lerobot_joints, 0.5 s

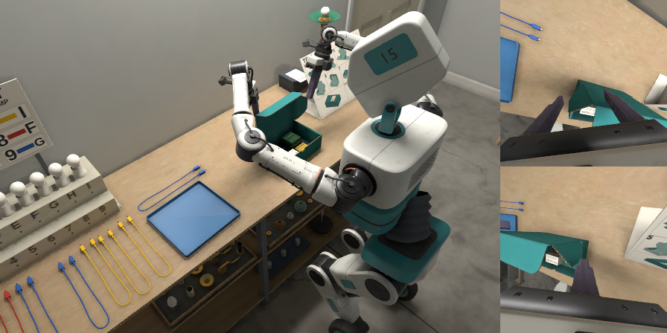R joints 104 45 -83 79 -66 94 -141, 520 -199 942, 1 37 -93, 0 -93 -37, 0. L joints 107 21 -86 62 -73 100 -110, 557 114 952, 0 -17 -99, 43 -89 15, 100. Torso joints 203. Base. Camera -308 919 1858, 54 -48 -69, -71 -71 -6
{"right_j1.pos": 103.8, "right_j2.pos": 44.9, "right_j3.pos": -83.0, "right_j4.pos": 79.0, "right_j5.pos": -65.7, "right_j6.pos": 94.5, "right_j7.pos": -140.6, "right_grip.pos": 0, "left_j1.pos": 107.4, "left_j2.pos": 21.4, "left_j3.pos": -85.7, "left_j4.pos": 61.7, "left_j5.pos": -73.0, "left_j6.pos": 100.2, "left_j7.pos": -110.2, "left_grip.pos": 78, "t1.pos": 202.9, "forward.pos": 0.0, "left.pos": 0.0, "turn_left.pos": 0.0}

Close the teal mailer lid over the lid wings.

{"right_j1.pos": 103.4, "right_j2.pos": 39.9, "right_j3.pos": -82.5, "right_j4.pos": 82.4, "right_j5.pos": -66.4, "right_j6.pos": 91.0, "right_j7.pos": -132.7, "right_grip.pos": 0, "left_j1.pos": 107.4, "left_j2.pos": 15.1, "left_j3.pos": -85.1, "left_j4.pos": 62.3, "left_j5.pos": -72.7, "left_j6.pos": 98.5, "left_j7.pos": -103.5, "left_grip.pos": 78, "t1.pos": 202.8, "forward.pos": 0.1, "left.pos": -0.1, "turn_left.pos": 0.0}
